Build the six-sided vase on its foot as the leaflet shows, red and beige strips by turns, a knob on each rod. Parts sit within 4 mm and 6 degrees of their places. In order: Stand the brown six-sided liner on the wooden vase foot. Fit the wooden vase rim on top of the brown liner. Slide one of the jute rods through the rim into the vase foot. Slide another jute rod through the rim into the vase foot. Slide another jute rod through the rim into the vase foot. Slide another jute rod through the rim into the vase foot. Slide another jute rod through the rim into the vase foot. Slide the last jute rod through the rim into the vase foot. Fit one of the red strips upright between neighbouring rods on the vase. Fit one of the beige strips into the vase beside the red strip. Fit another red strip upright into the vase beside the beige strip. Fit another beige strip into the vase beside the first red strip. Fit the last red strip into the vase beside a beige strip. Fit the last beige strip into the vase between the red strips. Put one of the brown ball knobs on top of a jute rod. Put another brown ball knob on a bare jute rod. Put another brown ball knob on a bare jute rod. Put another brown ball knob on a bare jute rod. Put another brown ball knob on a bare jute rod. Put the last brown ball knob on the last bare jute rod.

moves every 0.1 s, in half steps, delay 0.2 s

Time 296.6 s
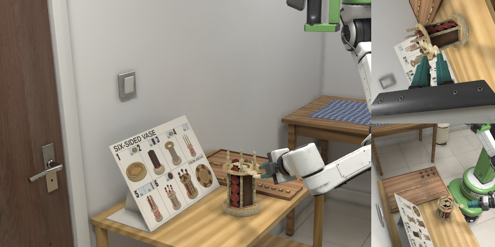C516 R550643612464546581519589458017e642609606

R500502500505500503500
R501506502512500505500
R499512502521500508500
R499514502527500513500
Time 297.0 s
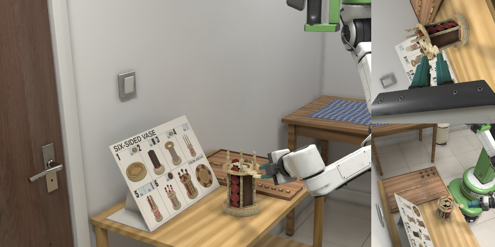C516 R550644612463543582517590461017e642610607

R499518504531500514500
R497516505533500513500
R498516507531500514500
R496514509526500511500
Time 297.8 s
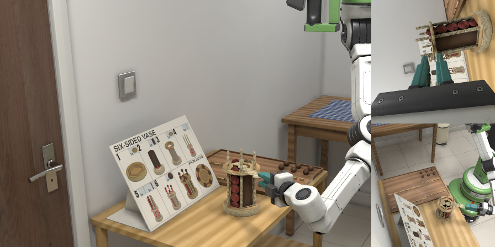C516 R548649615459503591501600497017e628616615

R495500512
hold
hold
R500500500500500500494
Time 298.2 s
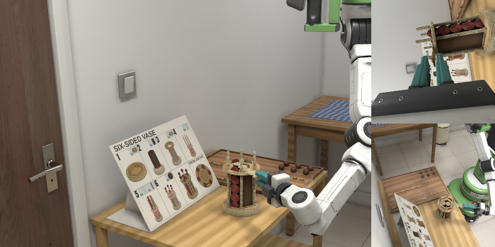C516 R547649618459500591500600500017e627618617

hold
hold
R500498500500500500496
hold
R500500500500500500497
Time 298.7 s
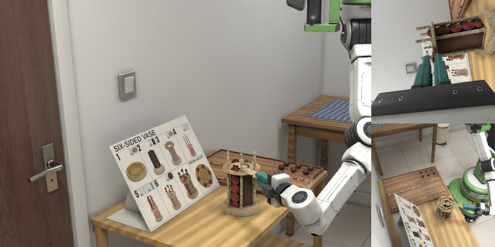C516 R547650618459500591500600500007e627618617

hold
hold
R500498500498500501500
R500490500493500498497
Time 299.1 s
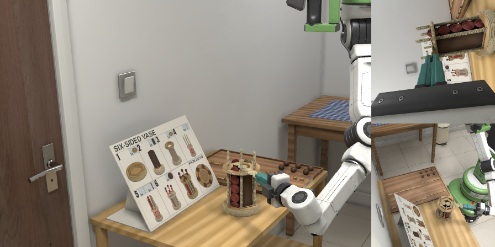C516 R547650618459500591500600500003e627618617

R502478499488500493500e533494486
R501464498481500491500
R501454498474500489504
R500448500469500486500
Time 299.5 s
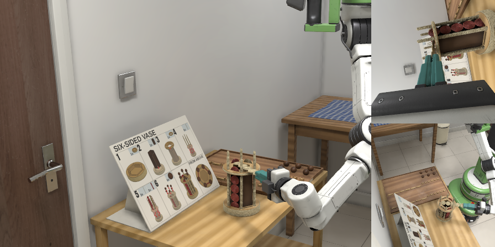C516 R547645618459509591504600492002e633617615

R501444502466500485500
R499444504466500485500e534466467
R496444507467500487500e527460463
R495446510467500487500e516456462
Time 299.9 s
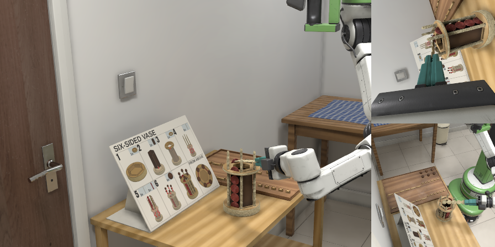C516 R547634619462535585515594468002e642611609

R495448512466500485500e509452460
R496452514466500485500e501448460
R494458516466500485500e495444460
R492462517467500487500e487440462
